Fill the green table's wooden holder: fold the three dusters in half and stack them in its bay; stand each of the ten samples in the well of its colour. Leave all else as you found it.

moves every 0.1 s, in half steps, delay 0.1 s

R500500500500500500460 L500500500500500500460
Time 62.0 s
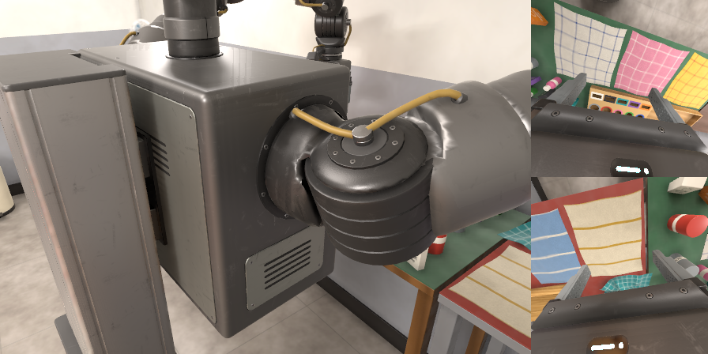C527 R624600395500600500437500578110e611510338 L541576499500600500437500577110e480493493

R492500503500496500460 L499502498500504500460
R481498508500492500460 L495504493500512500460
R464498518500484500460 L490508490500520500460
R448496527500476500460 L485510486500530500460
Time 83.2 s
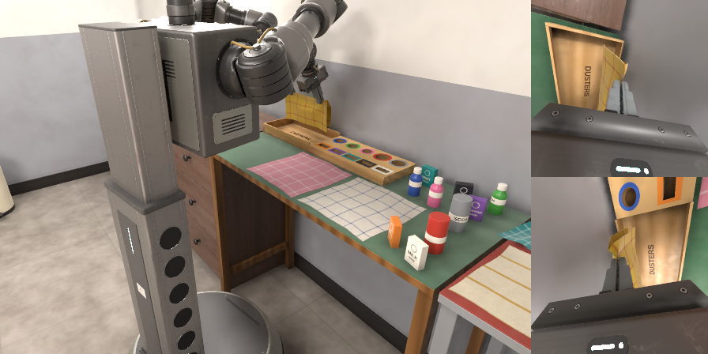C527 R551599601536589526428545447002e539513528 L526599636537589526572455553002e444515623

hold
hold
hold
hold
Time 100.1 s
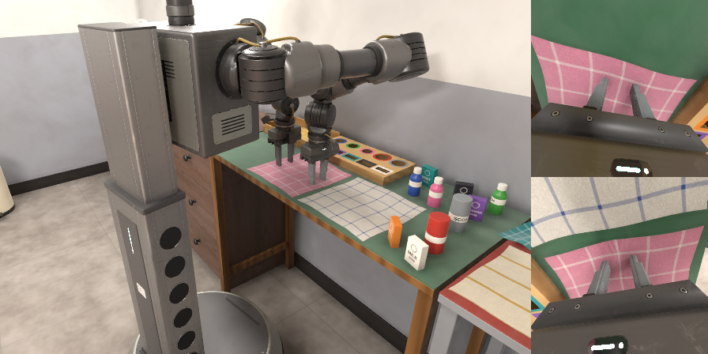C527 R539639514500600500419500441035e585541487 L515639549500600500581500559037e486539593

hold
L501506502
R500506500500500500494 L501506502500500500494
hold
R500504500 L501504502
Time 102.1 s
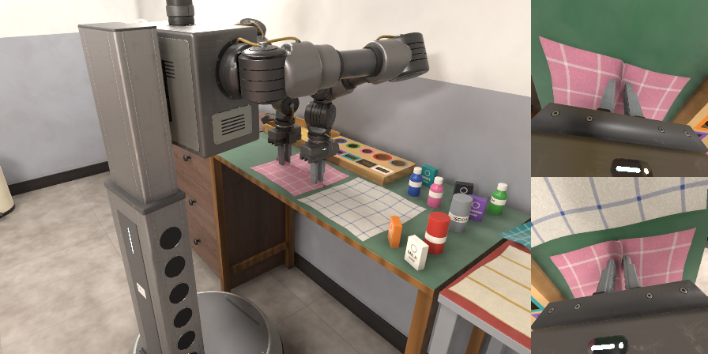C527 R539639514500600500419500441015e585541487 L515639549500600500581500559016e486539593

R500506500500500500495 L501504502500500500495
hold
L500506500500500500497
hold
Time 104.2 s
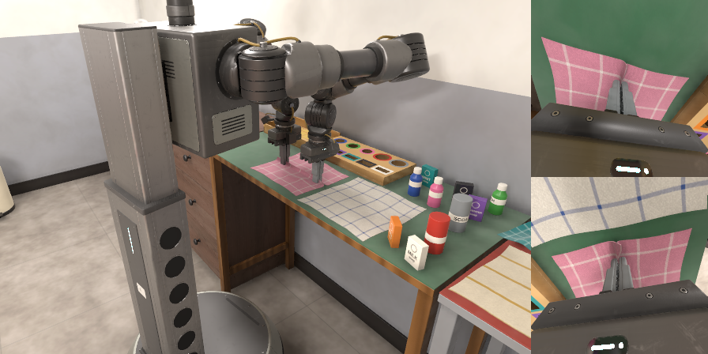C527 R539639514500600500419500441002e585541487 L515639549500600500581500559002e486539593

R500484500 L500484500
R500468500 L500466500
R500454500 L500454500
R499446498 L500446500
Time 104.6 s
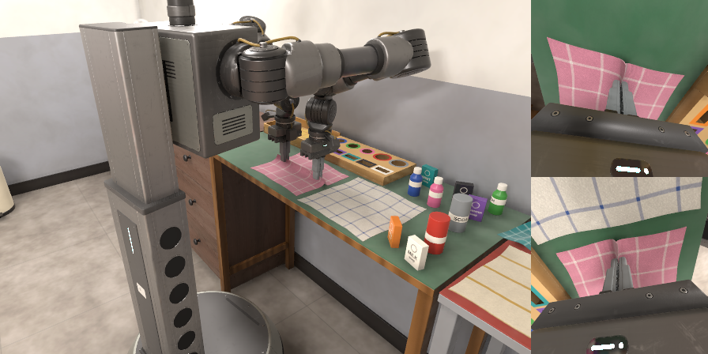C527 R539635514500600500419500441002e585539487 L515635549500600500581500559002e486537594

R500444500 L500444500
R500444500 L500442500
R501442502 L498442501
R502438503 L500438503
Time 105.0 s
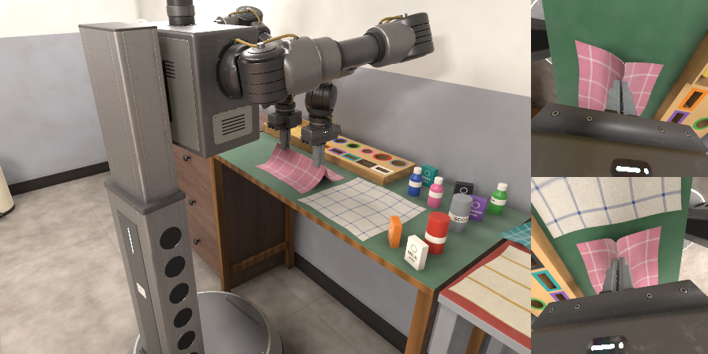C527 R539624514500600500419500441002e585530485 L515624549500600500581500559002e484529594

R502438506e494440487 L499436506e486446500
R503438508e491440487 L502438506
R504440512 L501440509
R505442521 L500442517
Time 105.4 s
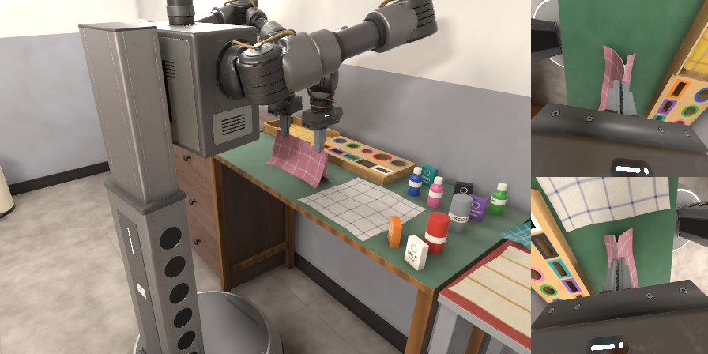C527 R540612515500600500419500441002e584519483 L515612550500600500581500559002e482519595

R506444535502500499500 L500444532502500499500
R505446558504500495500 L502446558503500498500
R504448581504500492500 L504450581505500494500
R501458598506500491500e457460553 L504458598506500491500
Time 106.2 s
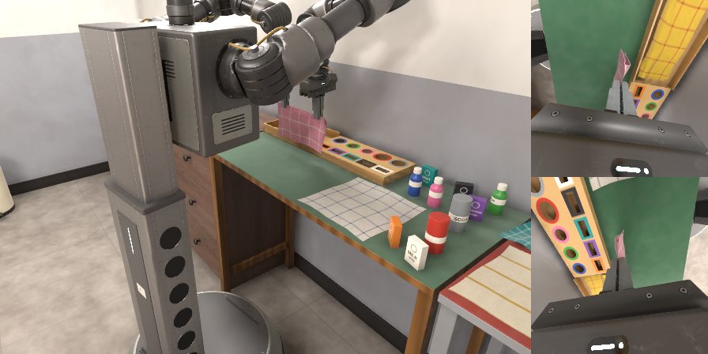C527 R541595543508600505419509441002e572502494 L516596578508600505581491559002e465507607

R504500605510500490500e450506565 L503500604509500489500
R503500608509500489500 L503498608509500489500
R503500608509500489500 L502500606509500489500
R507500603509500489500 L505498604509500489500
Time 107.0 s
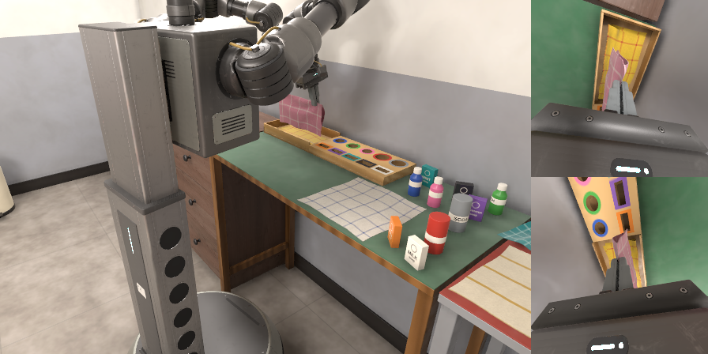C527 R544595581521596515422526443002e552505517 L519595616522596516578473556002e449509619

R522510573511500485500 L521508571511498485500
R524514569511500485500 L523512570511500485500
R527514562513500484500 L525514563511500485500
R525512549512500486500 L523512550510500486500
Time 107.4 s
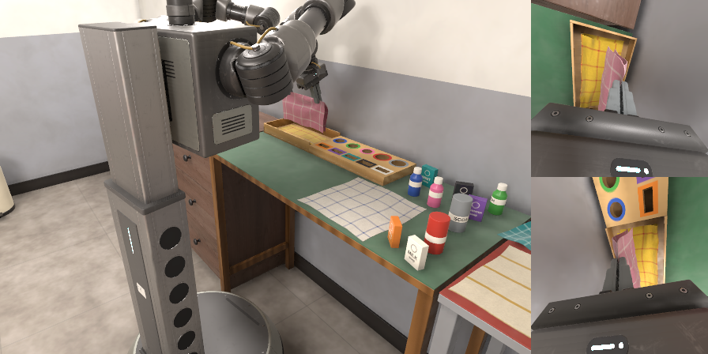C527 R549597595531593522425538446002e544510524 L524597630531593522575462554002e445513622

R519510533509500489500 L517508534509500489500
R510506517 L510504517
hold
hold
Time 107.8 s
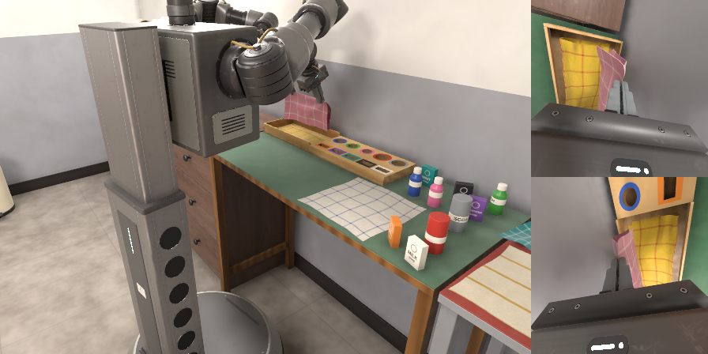C527 R552599602537589526428545448002e540514528 L527599636536589527572455552002e444516624

hold
hold
hold
R502500499 L500500497
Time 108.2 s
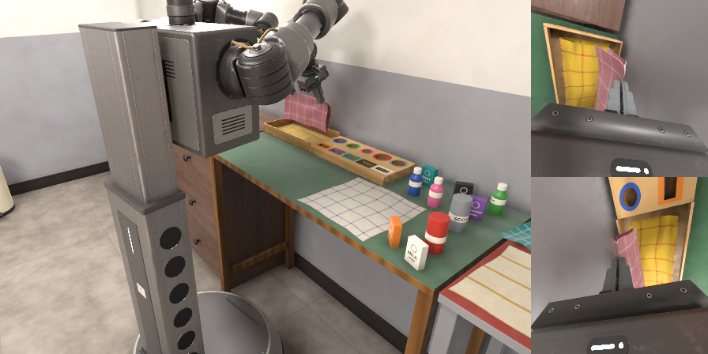C527 R552599601537589526428545448002e540514528 L527599636536589527572455552002e444516624

hold
hold
hold
hold
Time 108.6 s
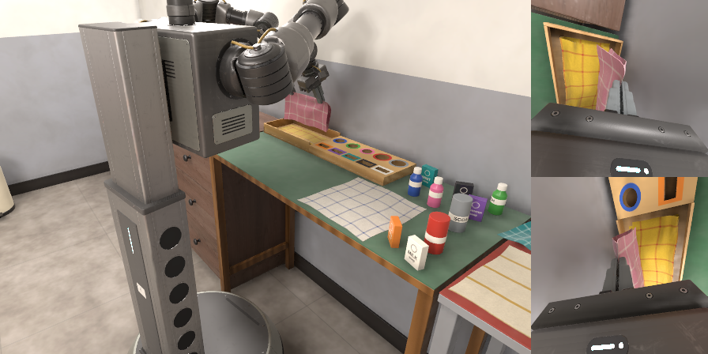C527 R552599601537589526428545448002e540514528 L527599636536589527572455552002e444516624

R499500498
hold
hold
hold
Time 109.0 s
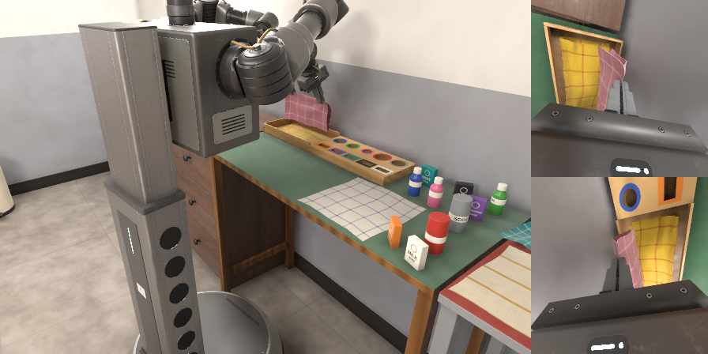C527 R552599601537589526428545448002e540514528 L527599636536589527572455552002e444516624

R500500500
hold
hold
hold
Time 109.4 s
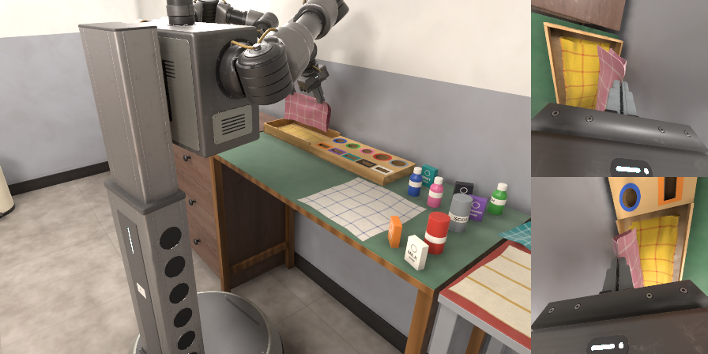C527 R552599601537589526428545448002e540514528 L527599636536589527572455552002e444516624

hold
hold
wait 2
R504504502502500499500 L504502502
R508508504 L506508505500500497500
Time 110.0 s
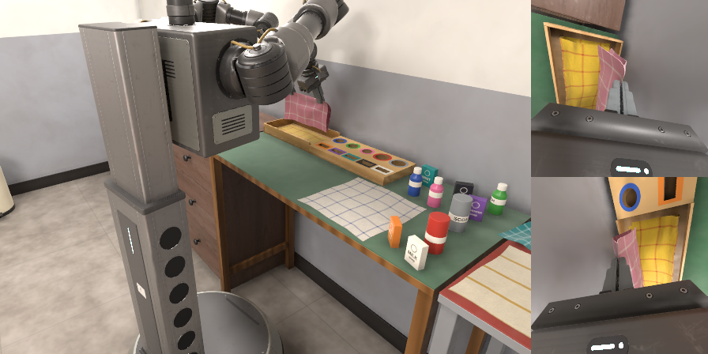C527 R552599601537589526428545448002e540514528 L527599636536589527572455552002e444516624

R513514508503500498500 L511514509
R516518513 L516518513502500496500
R519518516 L520518515
R519518516500500497500 L520516515
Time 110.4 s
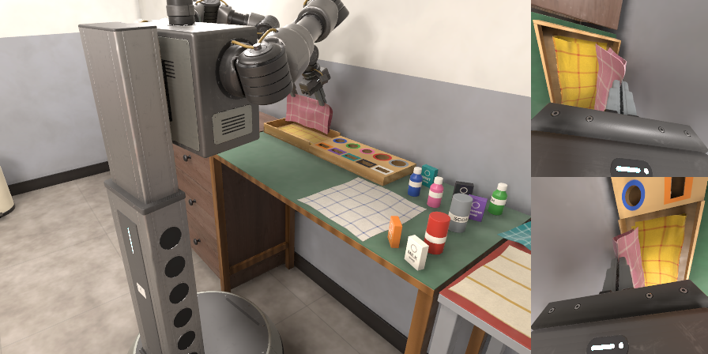C527 R555602603538589528428547448002e541517528 L529602638538589527572454552002e445519624

R522516517 L522514517e520510493
R523514518e503534508 L524514517e522510489
R520514515 L520514515
R513516508 L513514508
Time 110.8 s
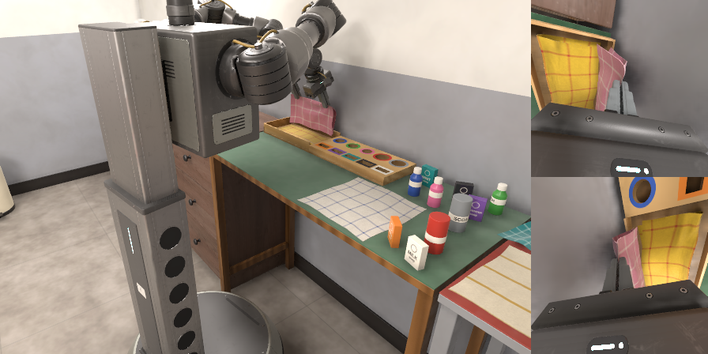C527 R559605607538588527429547448002e540524531 L534605641538588527572453552002e450522622

R499518498500498500500 L499518498
R486518490500500503500 L486520490498500501500
R480520485 L480520485
R480520485498500504500 L480520485497500502500
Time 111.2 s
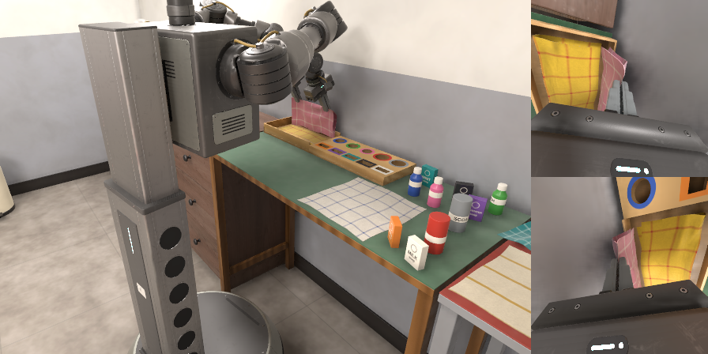C527 R558608606537589527428546448002e541525531 L533608641538589527572454552002e450524623

R481522484 L481520484
R482520486497500502500 L481520487498500504500
R480520485497500502500e507518500 L481520484
R480520485498500504500e512518496 L480520485498500504500
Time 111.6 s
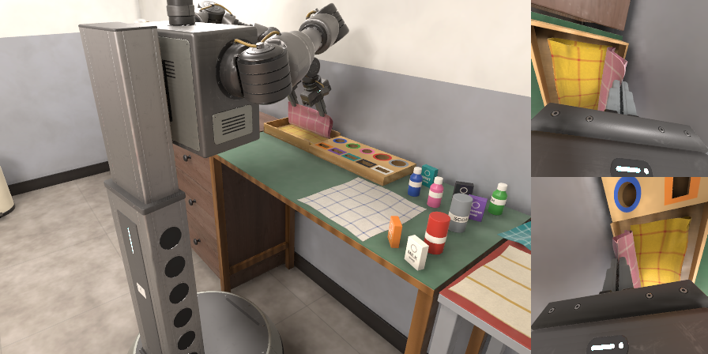C527 R555613603536590526428544447002e542527530 L529612638536590525573456553002e448525624

R482522486e512516496 L481522484
R484522487498500504500e506512498 L482522486498500504500
R482522486 L482522486498500504500
R482522486495500503500 L482522488498500504500
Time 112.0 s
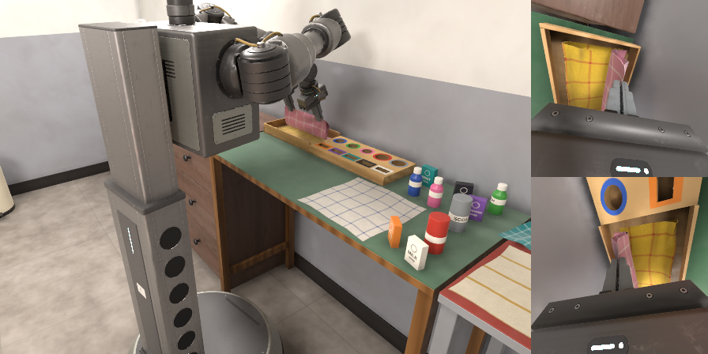C527 R551617601533591525427542447002e544530530 L526617635534591524574458553002e447527625

R482522486495500503500 L482522488497500502500
R481522487496500505500 L482524486495500503500
R481524487498500504500 L482524486496500505500
R484524487496500505500 L484524487496500505500
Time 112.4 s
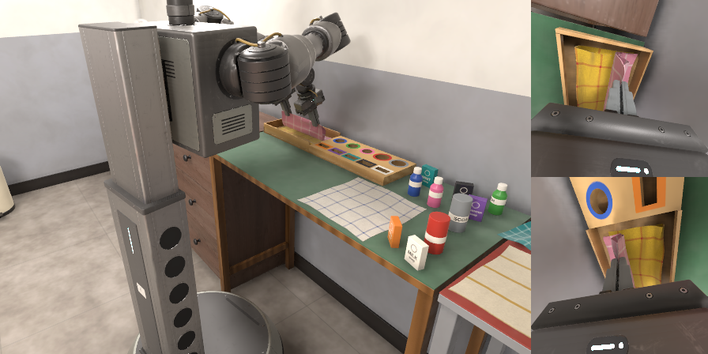C527 R547621598531592523425538446002e544532530 L522621633532592522574461554002e446529626

R484524487496500505500 L484522487496500505500
R484524487496500505500 L484522487495500506500
R481524487495500506500 L482524486496500508500e508504497
R481522487496500508500 L482524486496500508500
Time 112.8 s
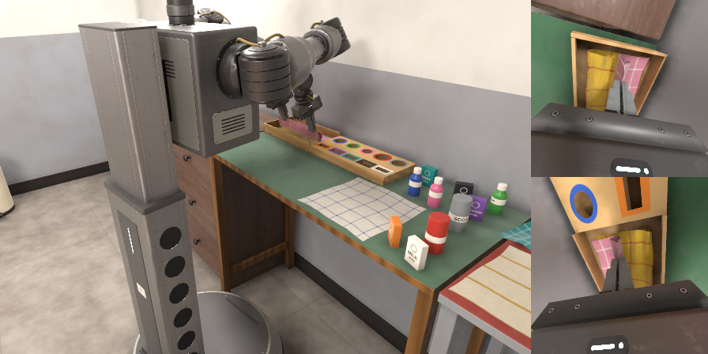C527 R544626596528594520424535445002e544535530 L519626630528594519576466555002e446531626

R481524487494500509500 L482524486496500508500
R482524486494500509500 L481524487493500507500
R482522486494500509500 L481524487491500509500
R481520487493500510500 L481520487493500510500
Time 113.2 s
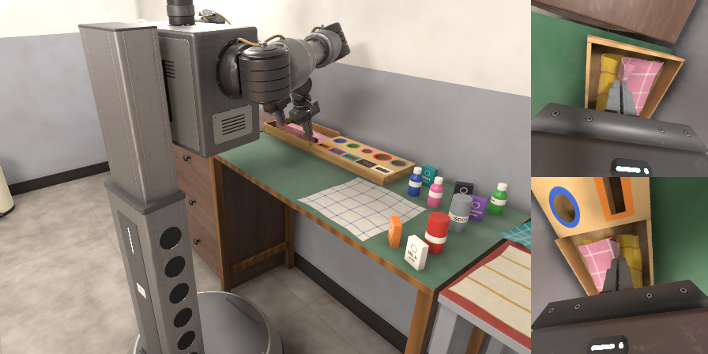C527 R540631593523596517422528444002e545538530 L516630628523596516578472557002e447533626

R484518487493500510500 L484516487494500509500
R487514489493500507500 L487512489496500508500
L494508495496500505500
R496502498 L498504497
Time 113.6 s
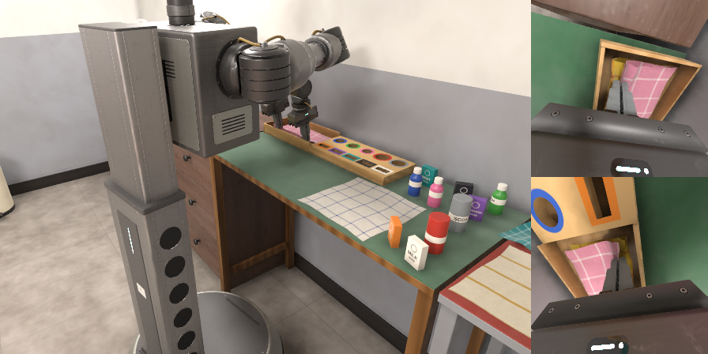C527 R538634591517598512421521443002e545541530 L513633626518598513579478557002e448534625

hold
hold
L500498500
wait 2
L498498501
hold
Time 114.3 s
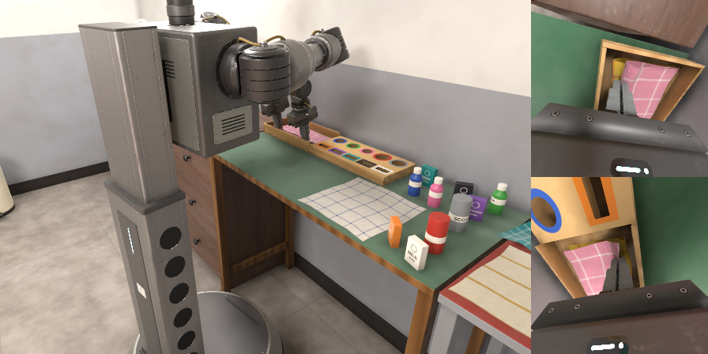C527 R537634591517598512421521442002e544541530 L512634625517598512579479558002e448535625

hold
L500500500
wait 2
R499498498498500504500 L498500497498500504500
R495498496494500509500 L494500495494500509500
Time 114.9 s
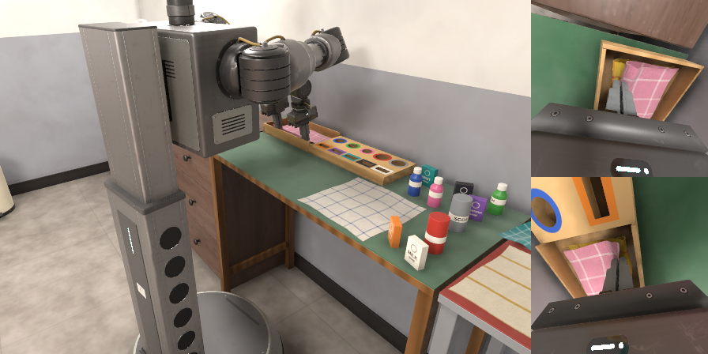C527 R537634591517598512421521442002e544541530 L512634626517598512579479558002e448534625

R494498495494500512500 L493500493493500510500
R494498495493500510512 L494500492493500510512
R495498496495500506500 L497498495496500508500
hold
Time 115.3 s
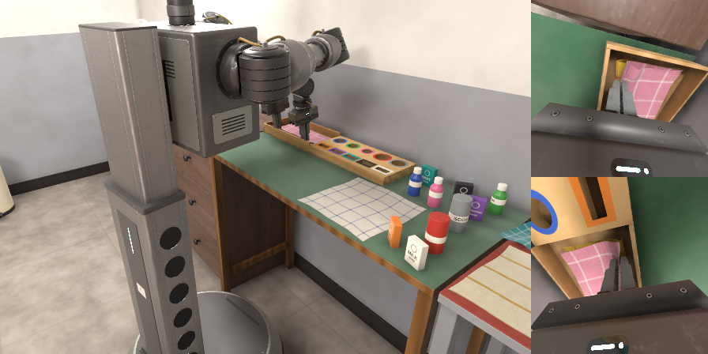C527 R536634590510599508420513442013e545541530 L511634624511599508580487558008e450534624

hold
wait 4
L500502500
hold
hold
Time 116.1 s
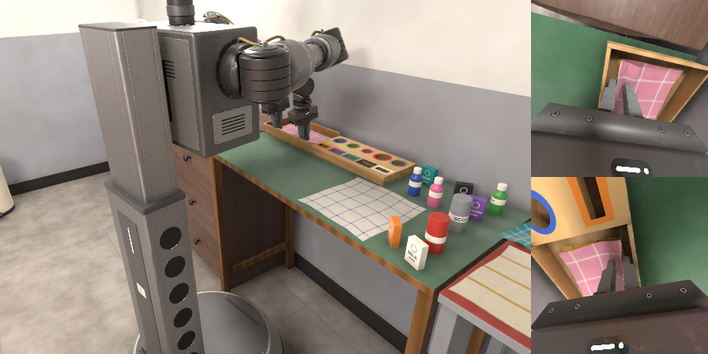C527 R536633590510599507420512442014e544541531 L511634624510599507580488558014e451534624

hold
R499496498 L499496498
R499490498 L499488498
R499480498 L496478498
R498468497 L495468496
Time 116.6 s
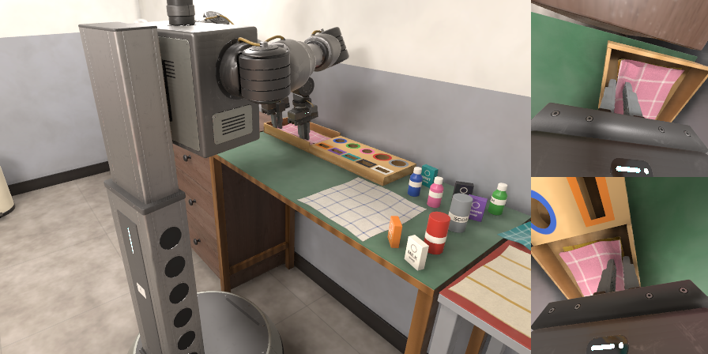C527 R536632590510599507420512442014e544540530 L511633624510599507580488558014e451533624

R495458496498500501500 L494456495
R493450493498500501526 L493446493498500501526e492462499
R489442488498500504500 L489440488497500502500e490454497
R489436478498500504500e512440486 L489436478498500504500
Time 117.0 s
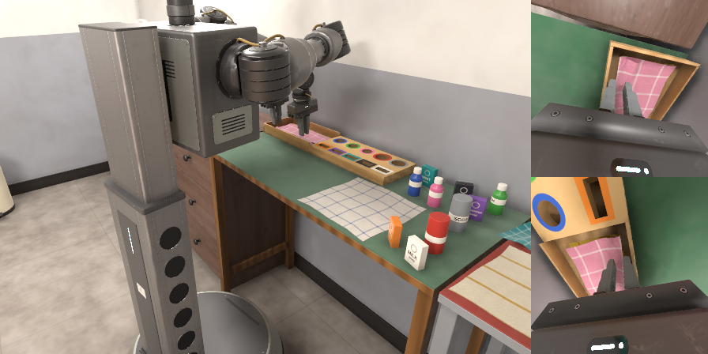C527 R535626589509599507420512442014e545536530 L510625624509599507580488558014e449529624

R493432459496500505500e526428474 L491434457496500505500
R496434439495500506500e537422462 L494434440495500506500
R500442434495500506500e540430457 L498444435
R501458443496500505500e533452464 L501458443496500505500
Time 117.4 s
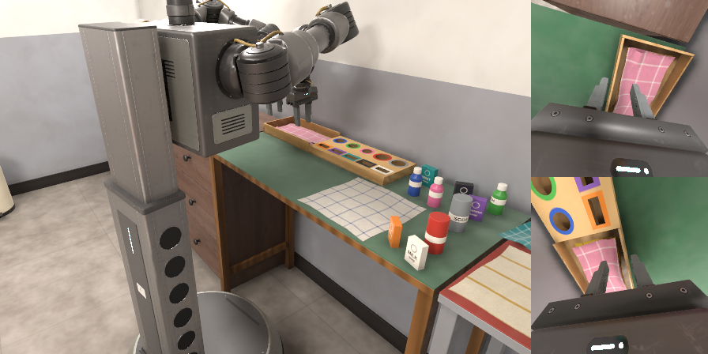C527 R533613582506600505419508441040e550523525 L508613617507600505580492559040e448519623

R500476466e521474478 L501476467
L499492488
hold
hold
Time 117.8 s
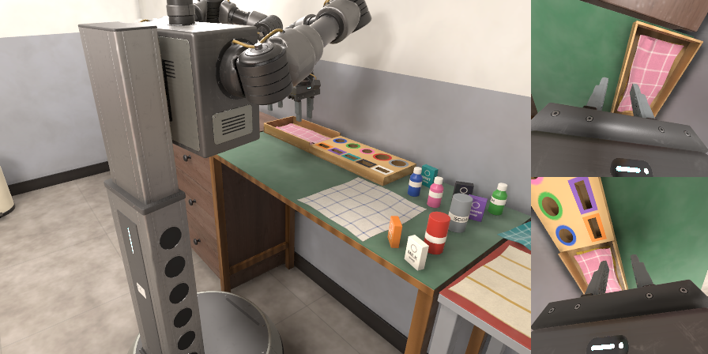C527 R533607574504600504419506441040e554517520 L508607609505600503581494559040e449515621

hold
B500500496
B500500487
B500500472
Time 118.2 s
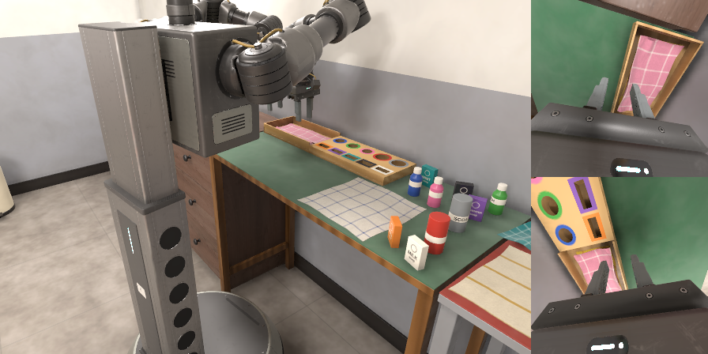C527 R533607574504600503419505441040e554517520 L508607609505600503581495559040e450515621

R503500498 L503500498 B500500458
B500500446
R505500494 L507498495 B500500437
B500500429
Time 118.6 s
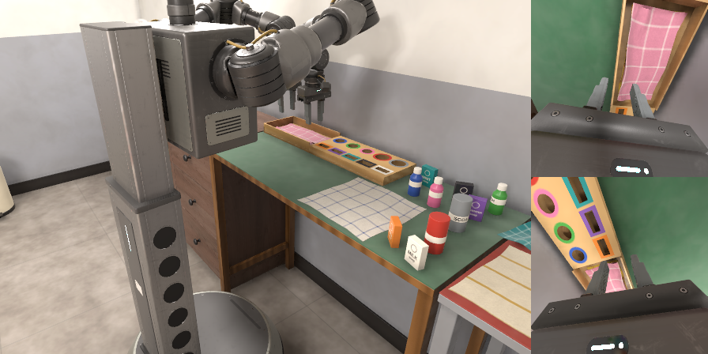C527 R543607564505600503413505451040e558517507 L522607601505600502587495549040e466515619

B500500426
B500500425
B500500427
B500500433
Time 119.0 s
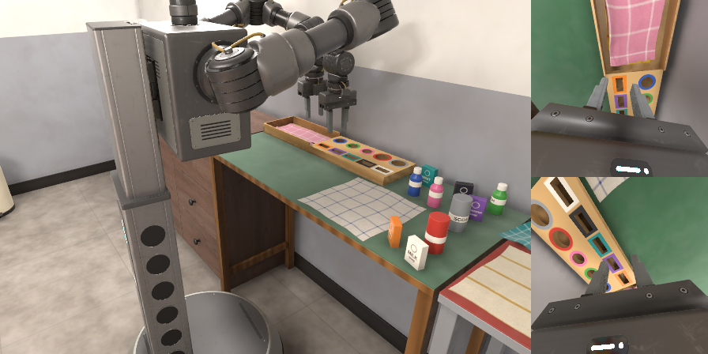C527 R559607539505600502405505471040e561517481 L546607580505600501595495529040e495515610

B500500440
R498498501 B500500452
B500500464
L497500502 B500500479
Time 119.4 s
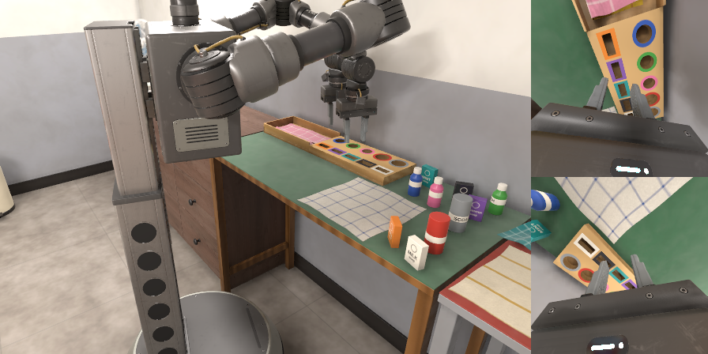C527 R568607517505600501401505488040e559517459 L563607559505600501599495512040e517515598

R498500504 L498500504
L496500505
R498500504
hold
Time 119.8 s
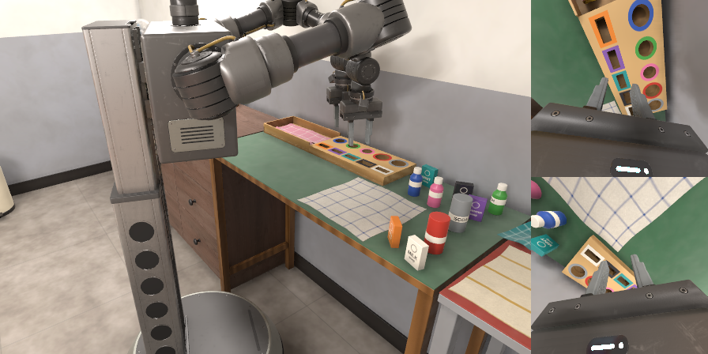C527 R569607513505600501400505492040e558517455 L565607555505600500600495508040e521515596

hold
hold
hold
hold
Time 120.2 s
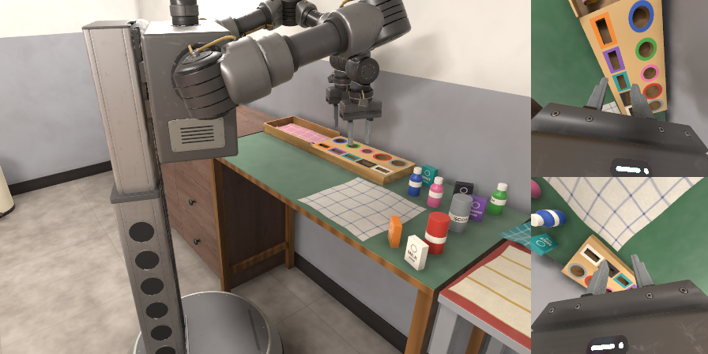C527 R569607513505600501400505492040e558517455 L565607555505600500600495508040e521515596

R504500478500492500500 L495500476500492500500
R510500451498484501500 L492500447498484501500
R516502420500474503500 L488502410500474503500
R521506402500468503500 L486506387500468503500
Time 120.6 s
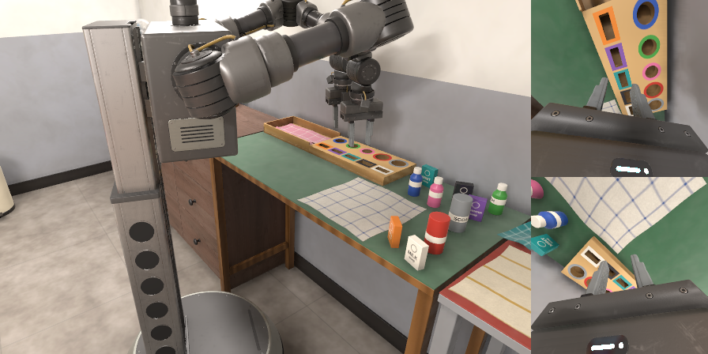C527 R569607509505600500401505487040e560516452 L564607552505600500599495513040e523516594

R523510395500466503500 L484510381501466504500
R521512399498466504500e514492409 L483512387498468504500e537512417
R518514408498470504500e509494420 L483514397498470504500e531506419
R516516415498472504500e507498427 L483516404497472502500e524498417
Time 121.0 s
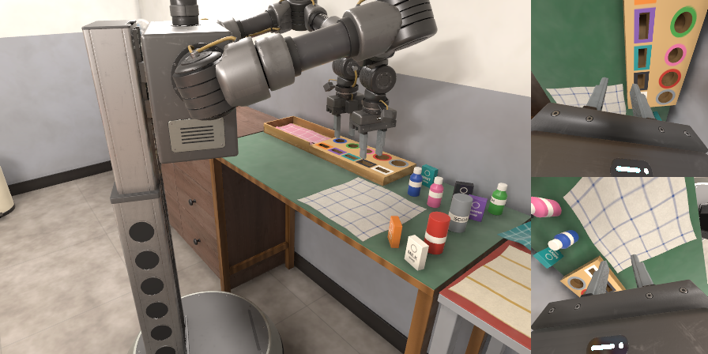C527 R573609490503600501406503466040e563515434 L561609530503600501594497534040e530518579

R516518422500476503500 L486518412498474501500e520502422
R515522428498478501500 L488522418500478503500e517510431
R512524435498480501500 L489524427500480503500
R509526444498484501500 L489526437498484501500
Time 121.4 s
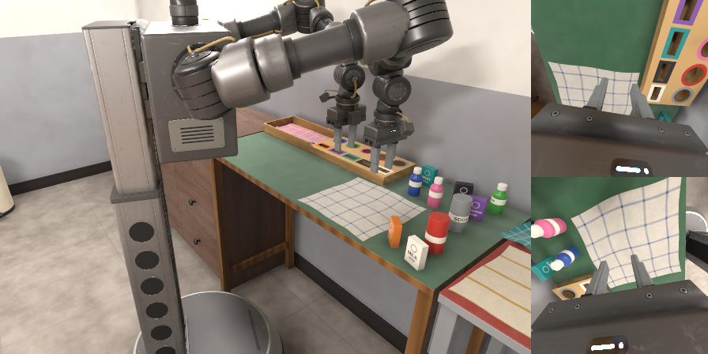C527 R576612475501600501413501450040e564516420 L558612512501600501587499550040e534519564

R508528453498488501500 L491528445498488501500
R505530459500490500500 L490530451498492501500
R506534467 L493534459500494500500
R505540472500498500500 L493540466
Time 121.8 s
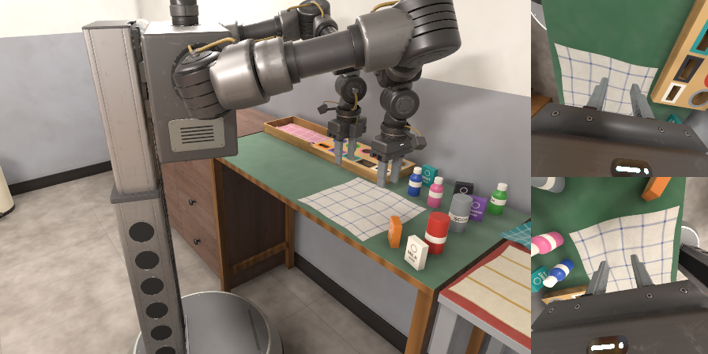C527 R578618465500600500418500442040e565519413 L556618501500600500582500558040e537524554

R502552479 L494552475
R501562484 L493564480
R500562490 L496562488
R501554494e506532508 L498554494
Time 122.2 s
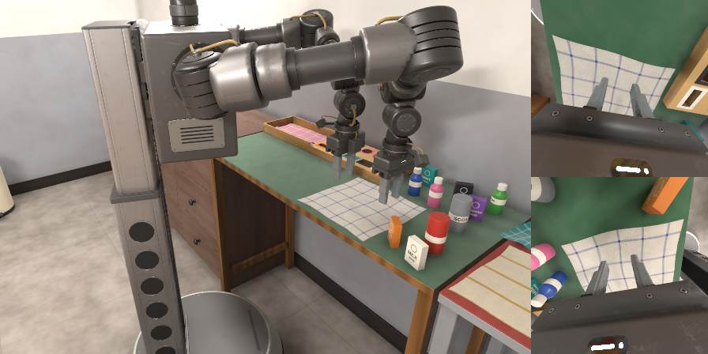C527 R578627460500600500419500442040e566526410 L555627495500600500581500559040e538532548

R499544498 L500542500
R498536501 L498536501
R500524503 L501526502
R501516502 L500518500
